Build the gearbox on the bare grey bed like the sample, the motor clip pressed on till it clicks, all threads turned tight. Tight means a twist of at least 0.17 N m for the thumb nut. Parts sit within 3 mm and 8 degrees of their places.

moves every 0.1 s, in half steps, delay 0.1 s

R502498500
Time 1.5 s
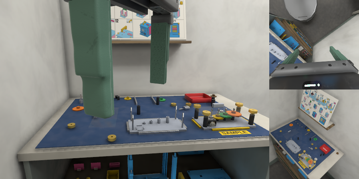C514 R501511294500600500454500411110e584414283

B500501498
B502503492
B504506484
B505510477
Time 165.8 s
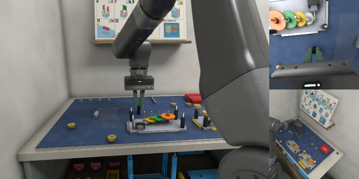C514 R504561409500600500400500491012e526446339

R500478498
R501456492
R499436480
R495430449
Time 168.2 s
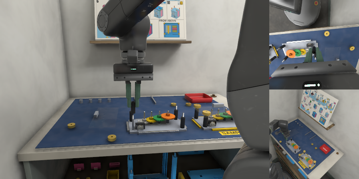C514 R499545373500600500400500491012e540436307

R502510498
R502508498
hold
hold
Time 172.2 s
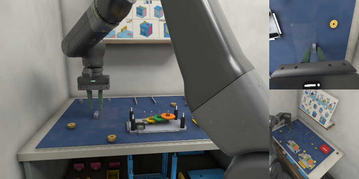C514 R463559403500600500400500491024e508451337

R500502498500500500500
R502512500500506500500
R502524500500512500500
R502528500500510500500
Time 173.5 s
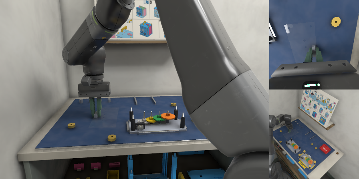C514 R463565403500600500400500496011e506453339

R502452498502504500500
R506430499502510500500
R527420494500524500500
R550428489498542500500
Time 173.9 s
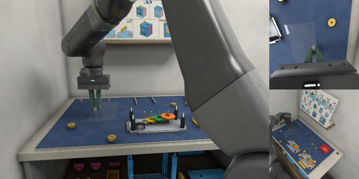C514 R464556403500600501400500500011e509450336

R565454487500552500500
R571480486500554500500
R573496486500554500500
R575500487500556500500
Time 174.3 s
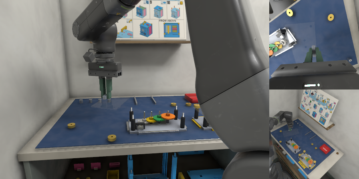C514 R476546400500600500406500535011e519444330

R573500485500556498500
R573498485500556498500
R573500485500554500500
R573500486500554500500
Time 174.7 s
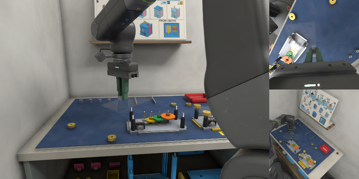C514 R492546397500600501429500570011e528441325

R573500485500556500500
R573500485500556500500
R569502486500552498500
R560504489498546498500
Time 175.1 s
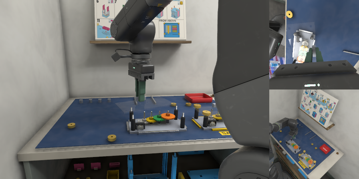C514 R507547394499600501463499593011e535439320

R546508491498534500500
R529510494500522500500
R515506496
hold
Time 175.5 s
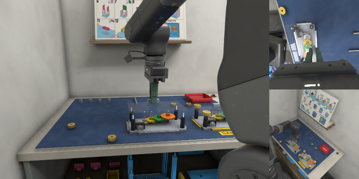C514 R517548392500600500489500599011e538438319

R500498498500500500500
hold
R500500500
R500504500
R500506500
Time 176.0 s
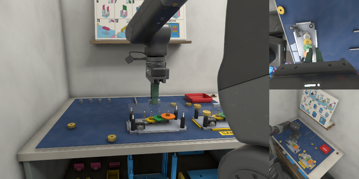C514 R518549392500600500490500600011e538438319

R500510500
R500514498
R500516498
R502514500
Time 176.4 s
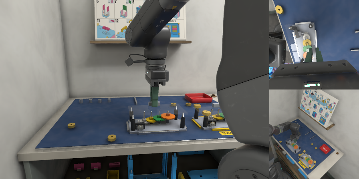C514 R517551392500600500490500600011e537438320

R502508500
hold
hold
R500502498
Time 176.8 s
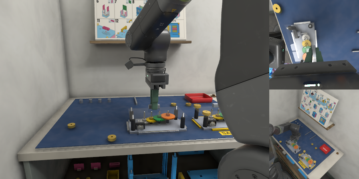C514 R517553393500600500490500600011e537438321

R500506498
hold
R502500498
hold
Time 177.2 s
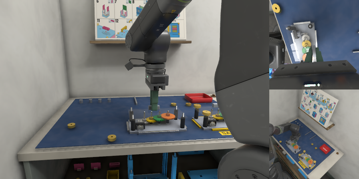C514 R517554392500600500490500600011e537439322

hold
R502500498500500500510
R500500498500500500506
hold
hold
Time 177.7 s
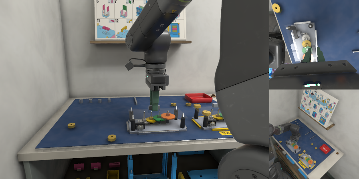C514 R517554392500600500490500600021e537439322

R502496500
R502482500
R504468503500496500500
R514466516500468500500
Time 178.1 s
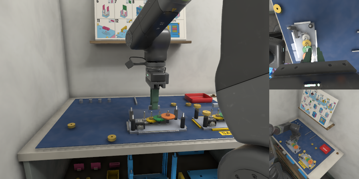C514 R518552393500600500490500599017e537438321

R525472536500438500520
R535490552500414500500
R542508561500400500500
R545518563500394500500
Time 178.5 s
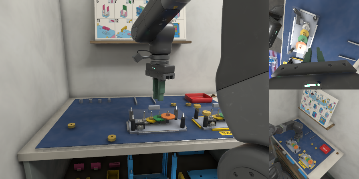C514 R523548401500600500444500583018e538439323

R545520565502392500500
R545520565502392500500
R545520563500392500500
R543520563500392500500
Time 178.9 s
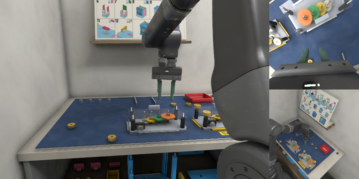C514 R533552415499600500402500518037e538443336

R543520563502392500500
R542520559502398500500
R539522552502408500500
R529520539502432498500
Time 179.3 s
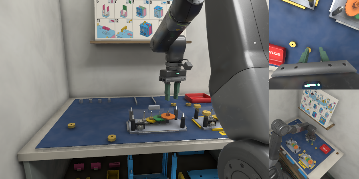C514 R542557429499600499417499444037e540448349

R517516523502456498500
R507508509502478500500
R502504502500492500500
R500500498
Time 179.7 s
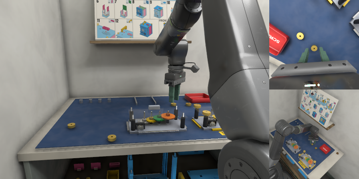C514 R545560433500600500436500423037e541452355

R500498498
hold
hold
R501498496
hold
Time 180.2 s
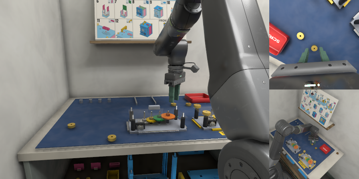C514 R545560433500600500436500423037e541452355

hold
R500498498
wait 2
R500510498
R500520498
R501524496
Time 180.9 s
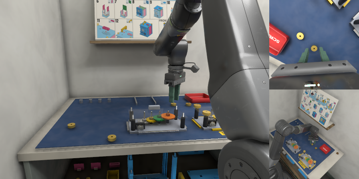C514 R545561433500600500436500423037e541452355

R501520496500500500463
R500512498
hold
hold
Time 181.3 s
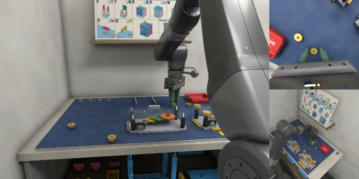C514 R545565433500600500436500423037e540454357

hold
hold
R502496498
R502490498
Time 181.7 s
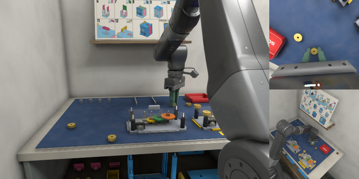C514 R545566433500600500436500423024e540454357

R501482496502496500500
R501474480502470500500
R504470462500440500500
R502470446500416500500
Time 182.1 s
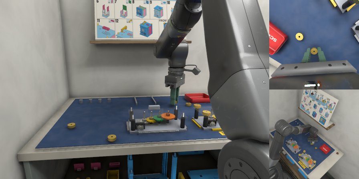C514 R545562430500600500449500414024e541452355

R497472439500402500500
R494470434500394500500
R490470434500392500500
R486470433500392500500
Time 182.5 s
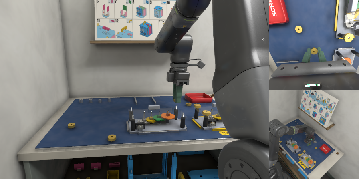C514 R544556418500600500520500402024e541445343

R483468435498392500500
R483468435498392500500
R483470437500392502500
R485478439500398502500
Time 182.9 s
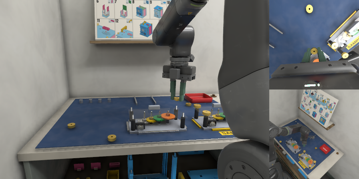C514 R541549404500600500584500446024e542440329

R486488445500410500500
R489502462500432500500
R493514477500458500500
R497512492500480500500
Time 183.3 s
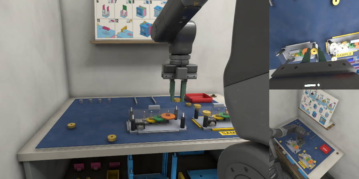C514 R538548394500600500600500503024e543437318

hold
hold
hold
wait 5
R502504500
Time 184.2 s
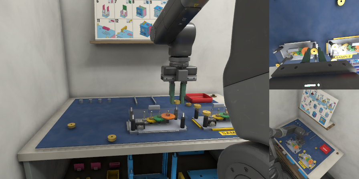C514 R538549393500600500600500508024e543437318

R502508500
R502514500
R500516498
R500510498
